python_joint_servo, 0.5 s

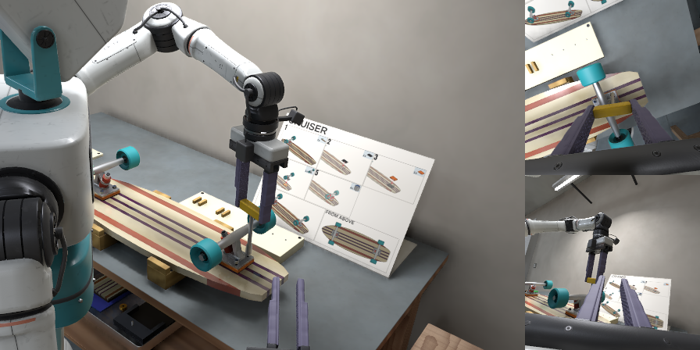R joints 1 28 2 89 -39 75 -94, 449 -179 190, 28 88 37, 95 -30 0, 30. L joints 119 19 -114 92 -63 78 86, 460 71 197, 0 0 -100, 38 -92 0, 68. Torso joints 392. Base. Camera 151 -827 748, 30 84 -44, 95 -30 8
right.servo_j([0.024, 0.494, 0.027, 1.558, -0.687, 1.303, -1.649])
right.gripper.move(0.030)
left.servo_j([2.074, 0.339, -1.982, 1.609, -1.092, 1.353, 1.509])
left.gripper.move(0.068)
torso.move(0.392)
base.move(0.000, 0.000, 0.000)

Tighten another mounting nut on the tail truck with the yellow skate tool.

left.servo_j([2.071, 0.348, -1.986, 1.628, -1.104, 1.335, 1.517])
left.gripper.move(0.058)
